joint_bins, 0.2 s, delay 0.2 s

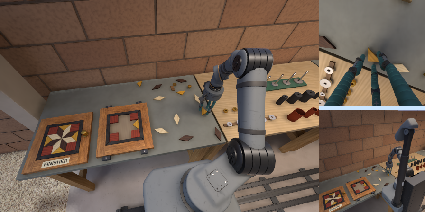R joints 69 -57 46 98 -10 42 -3, 503 -227 30, 0 1 -100, 36 93 1, 44. Torso joints 781. Base. Head -10 52. Camera 14 156 768, 61 -11 -79, -17 -99 0

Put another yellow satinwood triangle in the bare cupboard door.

128 128 129 128 128 127 128 87 128 128 128 128 128 128
